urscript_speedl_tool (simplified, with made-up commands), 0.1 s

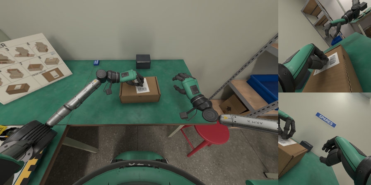R 200 371 356, -25 58 78, -18 -82 55, 24, tips 15 27 124, 21 66 125, 4 66 125, -13 67 121, -28 69 110. L 9 415 382, 59 80 13, -78 60 -17, 0, tips 13 -46 122, 22 -51 126, 4 -53 125, -13 -49 121, -27 -49 109. Base. Head 0 46. Camera 1308, 0 79 61, 100 0 0

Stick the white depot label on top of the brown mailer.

right: speedl(in_tool([0.000, 0.000, 0.000, 0.00, 0.00, 0.00]), a=5)
right: rq_move(190)
right: set_thumb([0.000, 0.000, 0.000])
right: set_index([0.000, 0.000, 0.000])
right: set_middle([0.000, 0.000, 0.000])
right: set_ring([0.000, 0.000, 0.000])
right: set_little([0.000, 0.000, 0.000])
left: speedl(in_tool([0.118, 0.005, 0.001, 0.00, 0.00, 0.00]), a=5)
left: rq_move(255)
left: set_thumb([0.007, -0.019, -0.008])
left: set_index([0.000, 0.000, 0.000])
left: set_middle([0.004, 0.012, -0.007])
left: set_ring([0.000, 0.000, 0.000])
left: set_little([0.000, 0.000, 0.000])
set_base([0.000, 0.000, 0.00])
set_head([0.00, 0.00])
